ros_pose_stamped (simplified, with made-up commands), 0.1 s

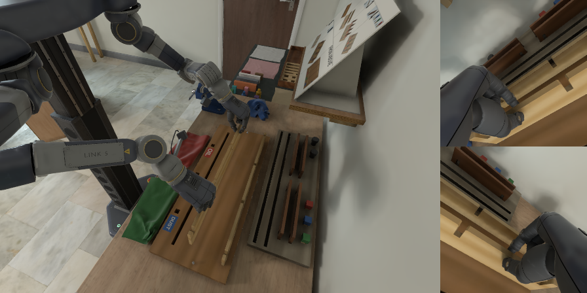R 557 -212 144, 5 0 -100, 100 -1 5, 0, tips 16 38 124, 17 56 126, 7 45 63, -10 43 55, -22 42 51. L 559 121 145, 5 0 -100, -100 0 -5, 0, tips 15 -38 124, 16 -56 125, 7 -45 63, -11 -43 56, -22 -42 51. Base. Camera 700 -485 720, -23 64 -74, 94 35 1
right_pose: {position: {x: 0.5573, y: -0.2120, z: 0.1437}, orientation: {x: 0.709, y: 0.704, z: 0.017, w: 0.018}}
right_gripper: {position: 0.0000}
right_thumb: {thumb_x: 0.0165, thumb_y: 0.0381, thumb_z: 0.1242}
right_index: {index_x: 0.0175, index_y: 0.0559, index_z: 0.1258}
right_middle: {middle_x: 0.0066, middle_y: 0.0451, middle_z: 0.0631}
right_ring: {ring_x: -0.0104, ring_y: 0.0426, ring_z: 0.0554}
right_little: {little_x: -0.0221, little_y: 0.0419, little_z: 0.0508}
left_pose: {position: {x: 0.5592, y: 0.1209, z: 0.1448}, orientation: {x: -0.705, y: 0.708, z: -0.020, w: 0.018}}
left_gripper: {position: 0.0000}
left_thumb: {thumb_x: 0.0149, thumb_y: -0.0382, thumb_z: 0.1239}
left_index: {index_x: 0.0162, index_y: -0.0562, index_z: 0.1249}
left_middle: {middle_x: 0.0068, middle_y: -0.0453, middle_z: 0.0628}
left_ring: {ring_x: -0.0106, ring_y: -0.0426, ring_z: 0.0557}
left_little: {little_x: -0.0222, little_y: -0.0421, little_z: 0.0510}
base: {forward: 0.0000, left: 0.0000, turn_left: 0.000}

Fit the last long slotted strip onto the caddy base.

right_pose: {position: {x: 0.5314, y: -0.2138, z: 0.1341}, orientation: {x: 0.709, y: 0.705, z: 0.016, w: 0.017}}
right_thumb: {thumb_x: 0.0191, thumb_y: 0.0601, thumb_z: 0.1151}
right_index: {index_x: 0.0199, index_y: 0.0334, index_z: 0.1149}
right_middle: {middle_x: 0.0066, middle_y: 0.0451, middle_z: 0.0630}
right_ring: {ring_x: -0.0106, ring_y: 0.0429, ring_z: 0.0552}
right_little: {little_x: -0.0217, little_y: 0.0419, little_z: 0.0507}
left_pose: {position: {x: 0.5328, y: 0.1183, z: 0.1353}, orientation: {x: -0.705, y: 0.709, z: -0.018, w: 0.017}}
left_gripper: {position: 0.0003}
left_thumb: {thumb_x: 0.0179, thumb_y: -0.0595, thumb_z: 0.1152}
left_index: {index_x: 0.0200, index_y: -0.0363, index_z: 0.1164}
left_middle: {middle_x: 0.0067, middle_y: -0.0453, middle_z: 0.0627}
left_ring: {ring_x: -0.0108, ring_y: -0.0428, ring_z: 0.0554}
left_little: {little_x: -0.0218, little_y: -0.0422, little_z: 0.0511}
